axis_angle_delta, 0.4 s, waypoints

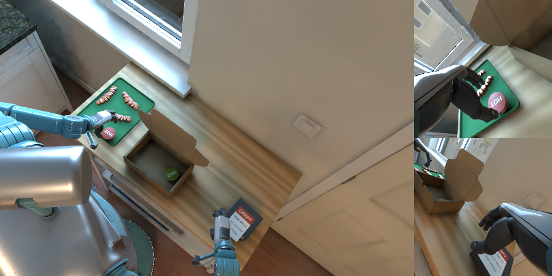R 389 -242 143, 15 30 -94, 76 58 30, 40, tips 15 19 124, 21 74 125, 4 74 125. L 317 325 78, 9 2 -100, -96 -26 -9, 68, tips 15 -5 124, 21 -89 125, 4 -88 125. Base. Camera 111 -280 1318, 36 23 -90, 75 -65 13

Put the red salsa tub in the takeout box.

right position: 0.0 0.1 0.1; gripper: 3.9; thumb: 0.0 0.0 0.0; index: 0.0 0.0 0.0; middle: 0.0 0.1 0.0
left position: 0.0 0.0 -0.6; rotation: 0.61 0.46 0.64 0.2; gripper: 6.7; thumb: 0.0 0.1 0.0; index: 0.0 0.0 0.0; middle: 0.0 0.0 0.0
base: 0.0 -0.1 0.0
